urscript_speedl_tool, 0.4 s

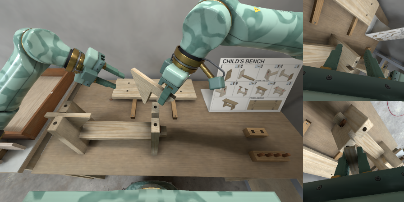R 39 271 220, -32 94 -9, -52 -25 -82, 17. L -130 282 317, 68 70 19, 68 -71 18, 48. Base. Head 0 52. Camera 1329, 0 79 61, 100 0 0

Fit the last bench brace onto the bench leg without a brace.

speedl(in_tool([0.032, 0.005, 0.031, 0.24, 0.27, -0.60]), a=5) # right
rq_move(255) # right
speedl(in_tool([0.000, 0.000, 0.000, 0.00, 0.00, 0.00]), a=5) # left
rq_move(143) # left
set_base([0.000, 0.000, 0.000])
set_head([0.00, 0.00])
